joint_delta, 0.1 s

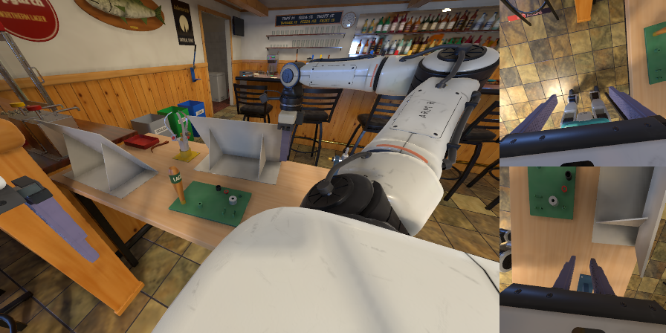R joints 48 126 -54 100 113 -87 -24, 205 -616 1083, -2 0 -100, 8 -100 0, 35. L joints 118 8 -88 90 118 -96 84, 372 -32 1156, 0 0 -100, 0 -100 0, 128. Torso joints 406. Base. Head -66 34. Camera 106 -80 1393, 34 -75 -57, -91 -41 0

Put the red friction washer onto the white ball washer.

R460442560515484504575500 B500500500 E500500
